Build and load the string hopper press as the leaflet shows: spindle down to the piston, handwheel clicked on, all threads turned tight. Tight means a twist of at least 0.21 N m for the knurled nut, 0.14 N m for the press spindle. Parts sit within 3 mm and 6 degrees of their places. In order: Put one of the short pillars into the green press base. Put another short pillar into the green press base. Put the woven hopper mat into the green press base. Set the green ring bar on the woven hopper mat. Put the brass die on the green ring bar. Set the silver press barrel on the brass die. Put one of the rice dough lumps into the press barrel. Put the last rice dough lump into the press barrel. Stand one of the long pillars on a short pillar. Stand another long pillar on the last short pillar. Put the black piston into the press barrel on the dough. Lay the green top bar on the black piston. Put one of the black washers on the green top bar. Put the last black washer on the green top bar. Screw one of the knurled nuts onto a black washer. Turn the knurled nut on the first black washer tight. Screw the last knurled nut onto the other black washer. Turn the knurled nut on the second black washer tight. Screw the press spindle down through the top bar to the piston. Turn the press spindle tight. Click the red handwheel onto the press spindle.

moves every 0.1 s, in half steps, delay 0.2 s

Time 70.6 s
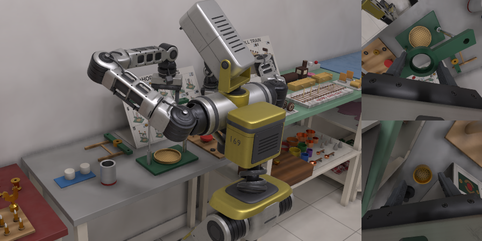C525 R540704723500600500487500401072e594628679 L491655615500600500401500512066e441598564

hold
hold
L500500500
L500506500e502498499
L500508500e502498499
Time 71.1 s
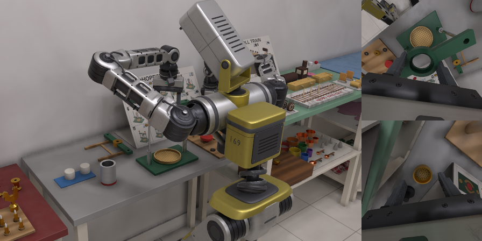C525 R540704723500600500487500401072e594628679 L491656615500600500401500512066e441598564

L500506500e500502500
L500508500e500504503
L500512500e501502504
L500512500e502502506
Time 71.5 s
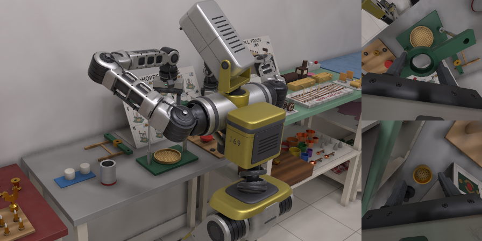C525 R540704723500600500487500401072e594628679 L491658616501600501401501512066e440599564

L500510500e502502506
L500496500500500500500
hold
hold
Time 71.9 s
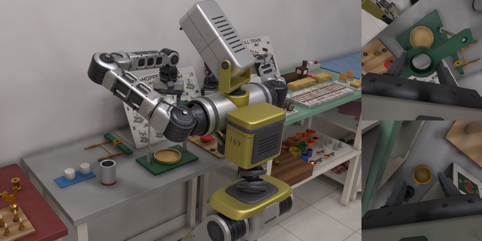C525 R540704723499600500487500401072e594628679 L491659616500600501401500512066e440599564

hold
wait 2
L500500503498500501500
L496502505
L494502502
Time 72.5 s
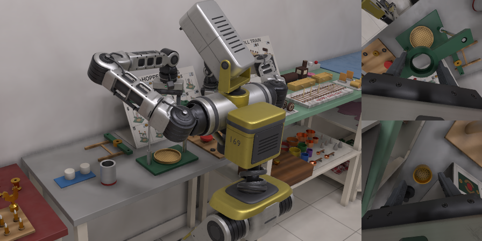C525 R540704723500600500487500401072e594628679 L491659616500600501401500512066e440599564

L493502497
L497502495
L501502494
L504502495
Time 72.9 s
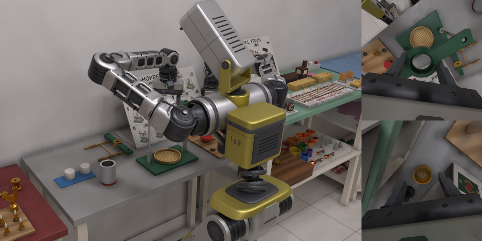C525 R541704723499600500487500401072e594628679 L491659616501600500401501511066e440599564

L506502498
L505500504
L503498508
L499496508
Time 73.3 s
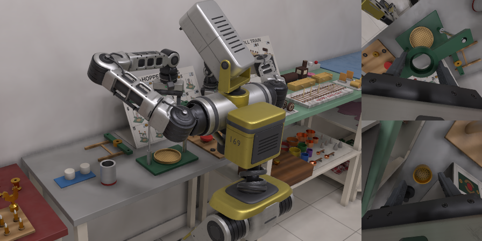C525 R540704723500600500487500401072e594628679 L492659615500600500401500512066e441599565

L496496508
L498496504
L498496501
hold
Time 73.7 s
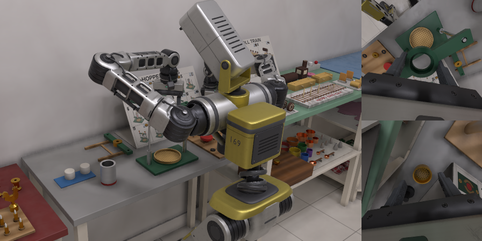C525 R540704723500600500487500401072e594628679 L491660615500600499401500513066e441600565

hold
L498498504
L498502504
L497502502
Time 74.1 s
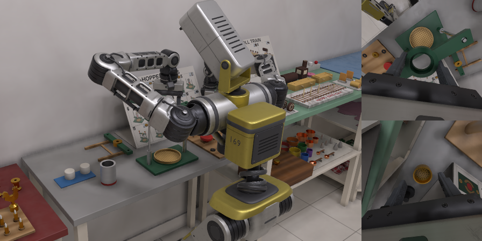C525 R540704723500600500487500401072e594628679 L491660615500600499401500512066e440600565

L496500501
L498498497
L500496497
L503496498
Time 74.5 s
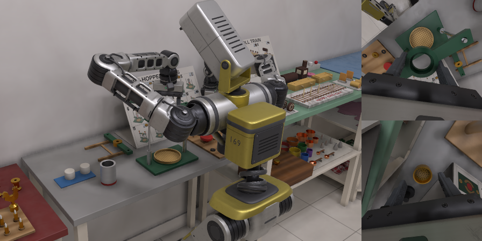C525 R540704723500600500487500401072e594628679 L491660615500600500401500512066e440600565

L504496499
L504496502
L503496505
L499496506
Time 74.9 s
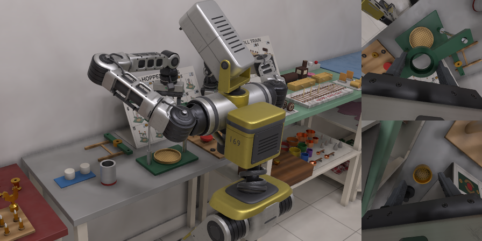C525 R540704723500600500487500401072e594628679 L492660615500600500401500512066e440600565

L498496504
hold
L500496500
hold
hold
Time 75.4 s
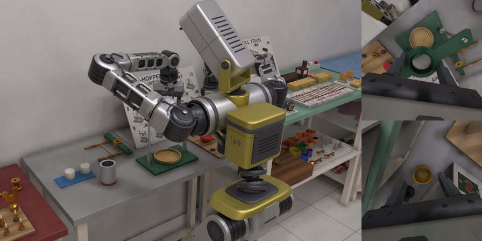C525 R540704723500600500487500401072e594628679 L491661615500600499401500512066e440600565

hold
L500524500
L500554500
L500572500e493528515
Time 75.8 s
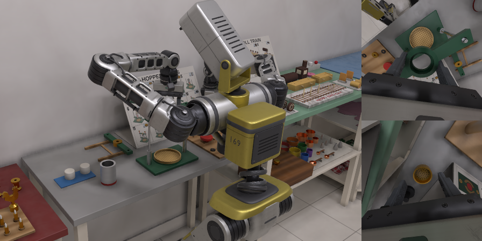C525 R540704723500600500487500401072e594628679 L491662615500600500401500512065e440601565

L500578500e494528516
L500578500e496532518
L500576500e497536520
L500568500e498534518
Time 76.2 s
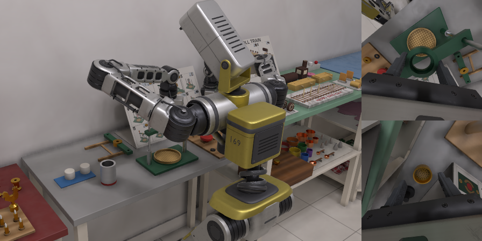C525 R540704723500600500487500401072e594628679 L491677615500600500401500512066e439606568

L500558500e499530516
L500542500e501520512
L500526500
L500510500
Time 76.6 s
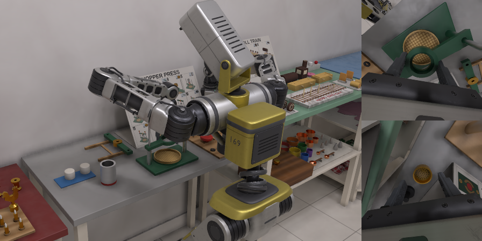C525 R540704723500600500487500401072e594628679 L491692615500600500401500512066e438614572

hold
hold
L500502500502500499522
hold
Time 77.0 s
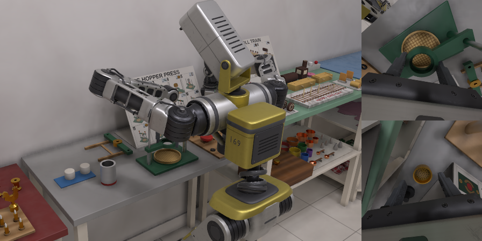C525 R540704723500600500487500401072e594628679 L491695615499600499401499512066e439615574

hold
hold
hold
hold
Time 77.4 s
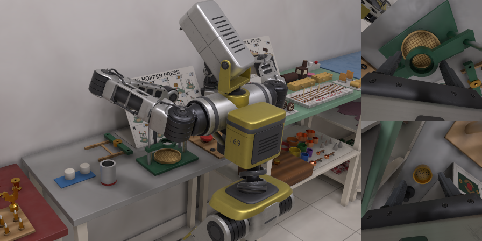C525 R540704723500600500487500401072e594628679 L491695615500600500401500512088e439615573

R500516497 L500474500
R501530494 L496450501
R501532494 L472448503500492500500
R499524498 L444462504500484500500
L419476507499480498500
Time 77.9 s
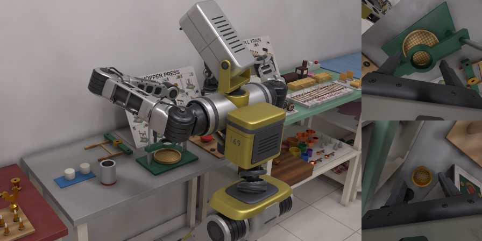C525 R541707722500600500487500401072e594629679 L491690615500600500401500512088e438613571

R500504500 L405486509499478498500e476502443
L400492505500474500500e480502445
R500500500 L402492501501474502500
L411494492501474502500
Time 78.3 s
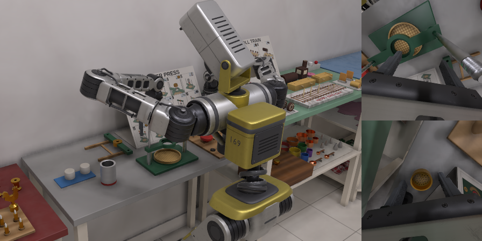C525 R541710722499600500487500401072e594631679 L475684617501600500400501498088e433612560

L420496481498474501500
L430500467498474501500
L440504454500476500500
L451508439500476500500e494508426
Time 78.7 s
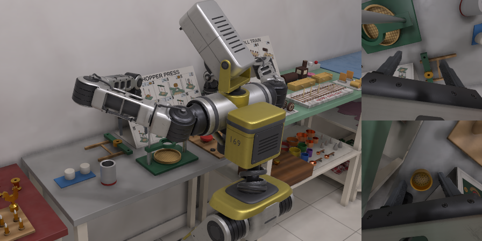C525 R541710722499600500487500401072e594631679 L456682615500600500402500478088e430614549

L460510427500474500500
L472512417501474502500
L478516407498474501500
L480516404498476501500
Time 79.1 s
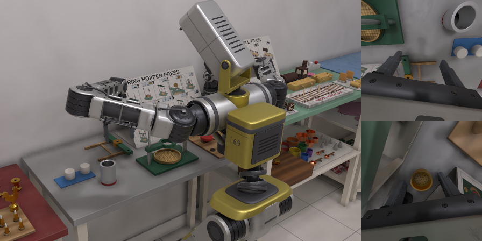C525 R541710722499600500487500401072e594631679 L444684602501600500408501460088e428617533

L484516408500478500500
L488512425500480500500
L492510447497486500500
L495506472497494500500
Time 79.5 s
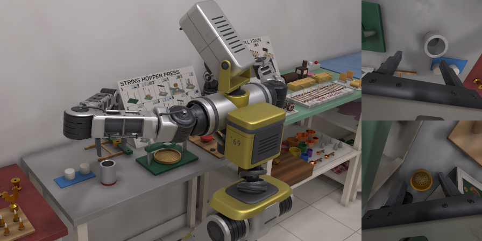C525 R541710722499600500487500401072e594631679 L440687582500600501417501444088e432625510

hold
hold
hold
R500500500500500500460
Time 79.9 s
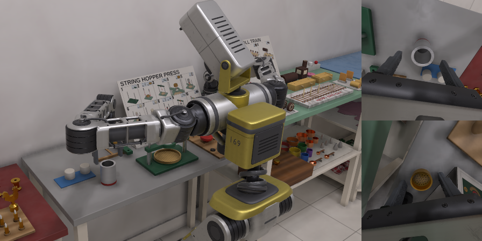C525 R541710722499600500487500401072e594631679 L439688575500600500421500439088e435628503

R500500500500500500460
R500500500500500500460
R500500500500500500460
R500500500500500500490
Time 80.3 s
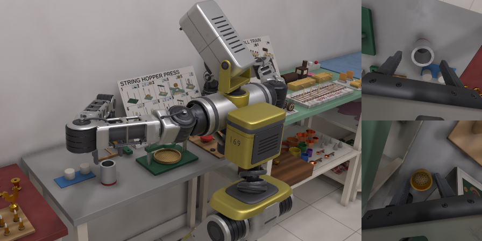C525 R541710722499600500487500401047e594631679 L439688575500600500421500439088e435628503

R500500500500500500490
R500500500500500500490
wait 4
R500476500
R499448498502498499500
R496426491502490499500
R492416479500482500500
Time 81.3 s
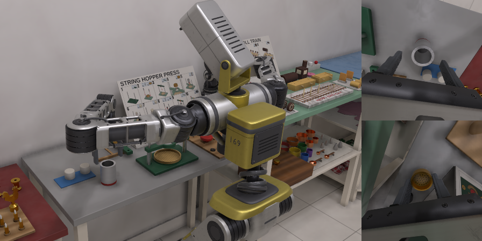C525 R540707722499600500488500401047e594630679 L439688575500600500421500439088e435628503

R487408472498476501500
R486402470499474498500
R488400469499472498500
R487400468500472500500
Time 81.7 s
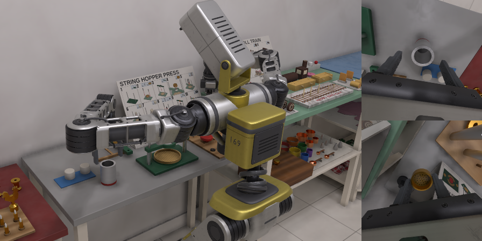C525 R538686717500600500504500400047e598620678 L439688575500600500421500439088e435628503

R487402468500472500500e502456489
R485402469500472500500
R484402467500472500500
R486404466499472498500
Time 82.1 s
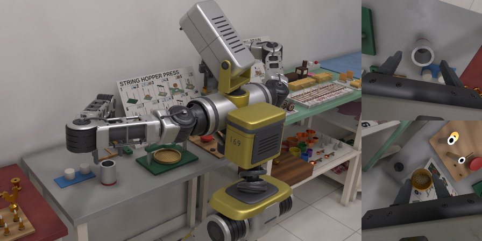C525 R536667711500600500523500403047e599614676 L439688575500600500421500439088e434628503

R484414460499472498500
R479424454500472500500
R476436446500472500500
R473446438500472500500
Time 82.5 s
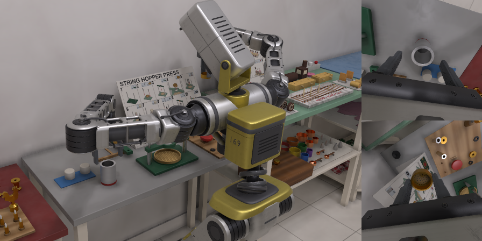C525 R532647702500600500543500410047e597606674 L439688575500600500421500439088e434628503

R469462429498472501500
R466472421498472501500
R464484415500472500500e480476490
R459492409500472500500
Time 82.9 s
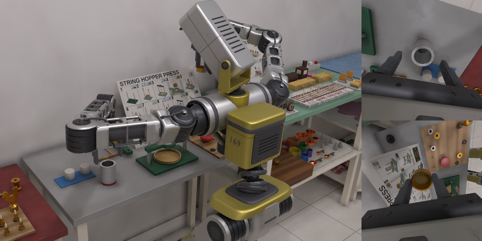C525 R526637688500600500561500421047e595600672 L439688575500600500421500439088e434628503

R459498404500472500500
R459500404500472500500
R459500404498472501500
R459500404498472501500
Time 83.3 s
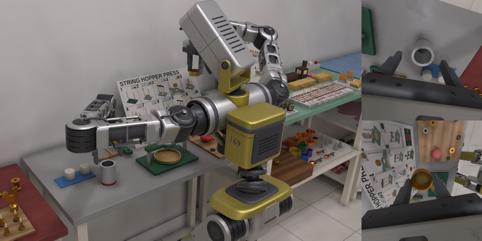C525 R517635668500600501577501436047e589596670 L439688575500600500421500439088e434628503

R462508409499472498500
R463516414499472498500
R465528420498474501500
R468540427498474501500
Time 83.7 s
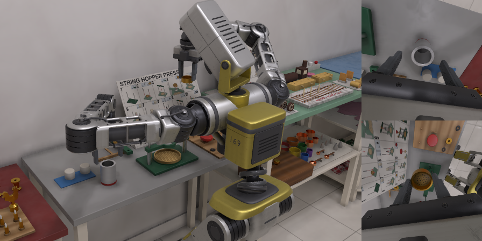C525 R509636648500600500589500454047e579593667 L439688575500600500421500439088e434628503

R472550437500472500500
R475562441500472500500
R477574447498472501500
R479584454498472501500e455526495
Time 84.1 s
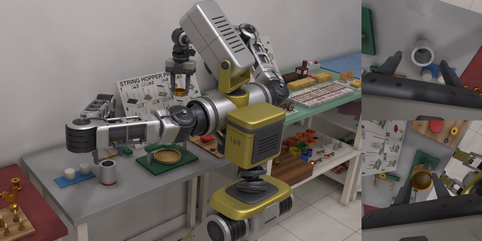C525 R502646633500600500596500473047e568594665 L439688575500600500421500439088e435628503

R481590457500472500500
R481592457501472502500
R483590458501472502500
R485584462500474500500
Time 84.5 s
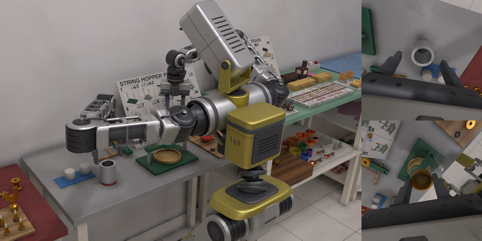C525 R498665622500600500600500494047e557599664 L439688575500600500421500439088e434628503

R488568469500480500500
R489550478498486501500
R493526487498492501500
hold
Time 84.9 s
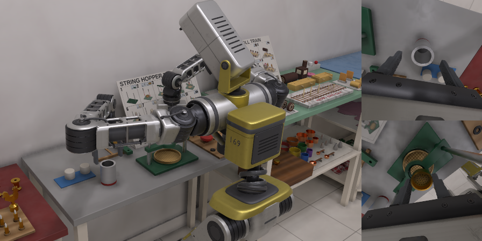C525 R494682615500600500599500511047e547608661 L439688575500600500421500439088e435628503

hold
hold
hold
R493502507
R485506513
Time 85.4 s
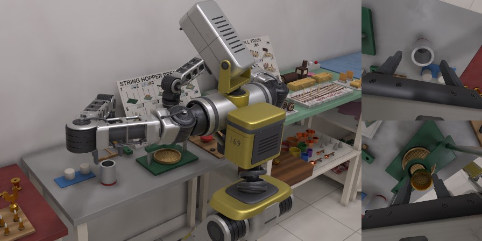C525 R494684614500600500599500513047e545610661 L439688575500600500421500439088e435628503

R487512509
R493514505
hold
R500502500
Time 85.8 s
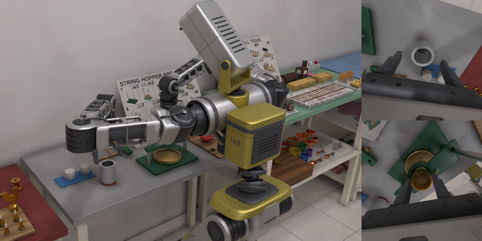C525 R492686615500600500599500513047e545611661 L439688575500600500421500439088e435628503

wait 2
R500502500
R500506500
R500510500
R500510500
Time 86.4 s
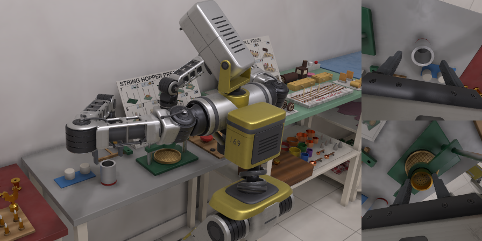C525 R491687616500600500599500513047e544612661 L439688575500600500421500439088e435628503

R500510500
R500510500
R500508500
R500504500
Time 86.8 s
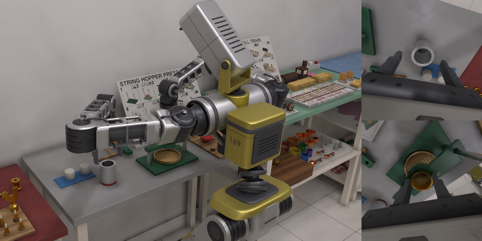C525 R491689616500600500599500513047e544613661 L439688575500600500421500439088e435628503

hold
hold
R500502500500500500521
hold
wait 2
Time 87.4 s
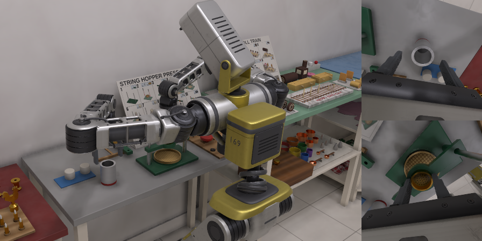C525 R491690616500600500599500513067e543614661 L439688575500600500421500439088e435628503

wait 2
R500476500 L497520500500498500494
R497452507 L494540499
R492442533500506500500 L496548498
R487444558500512500500 L497546500
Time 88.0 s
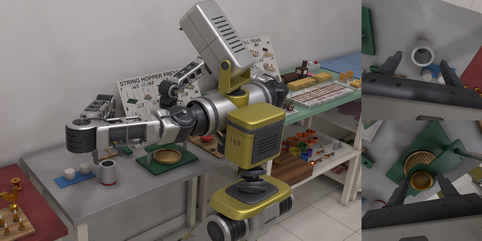C525 R491686616500600500599500513068e545611661 L438691575500600500421500438082e434629503

R491450573500516500500 L500538500
R497460576500516500500 L500528500
R518476573500516500500 L500514500
R539492568500516500500
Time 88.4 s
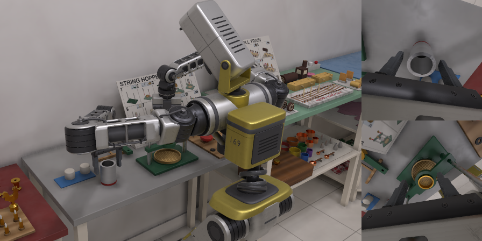C525 R490676626500600500600500506068e550608664 L438700575500600500421500438082e434630504

R558506564502516499500
R569516562502516499500
R575522560500516500500
R577524560500518500500
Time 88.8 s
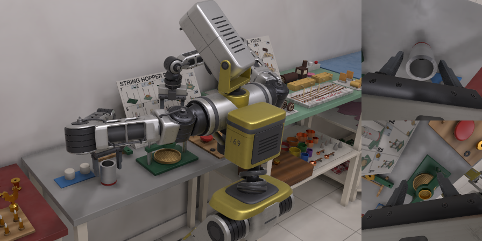C525 R499674643500600500600500492068e567608672 L438702575500600500421500438082e434630504

R579524559500518500500e589510518
R576522559502516499500
R576520559502516499500
R577522560499516498500
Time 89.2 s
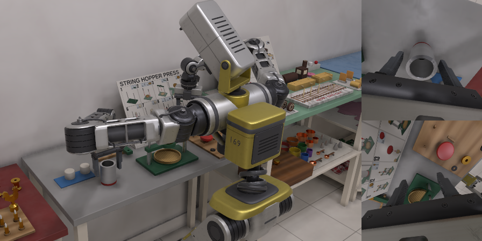C525 R516679656499600500598501479068e587611676 L438701575500600500421500438082e434630504

R576522559499516498500
R571520555502516499500
R556516544502512499500
R539512531500508500500
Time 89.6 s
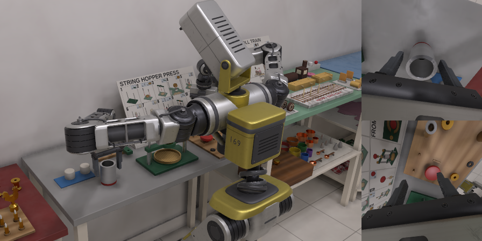C525 R530683667500600500595500469068e601615676 L438701575500600500421500438082e434630504

R522506517
hold
hold
hold
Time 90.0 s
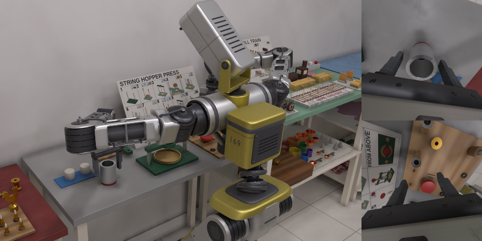C525 R540686674499600500593501463068e611619675 L438701575500600500421500438082e434630504

hold
L500500500500500500460
L500500500500500500460
L500500500500500500460
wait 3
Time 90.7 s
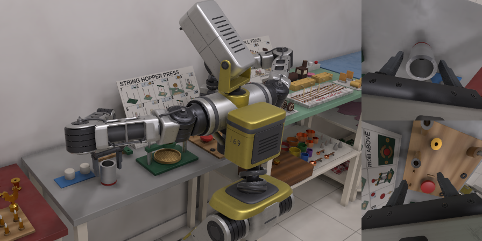C525 R540686674500600500593500463068e611619675 L438701575500600500421500438082e434630505

L500500500500500500460
L500500500500500500490
L500500500500500500490
L500500500500500500490
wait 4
L500476500
L503454505500502500500
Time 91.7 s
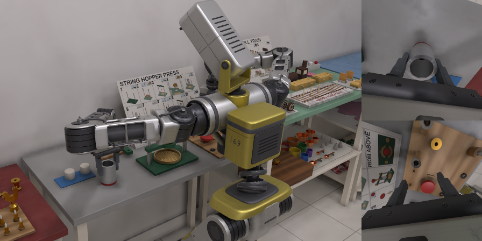C525 R540686674500600500593500463068e611619675 L438701575500600500421500438057e434630505

L512444523501510502500
L523446545500518500500
L533448563500524500500
L538448571500526500500
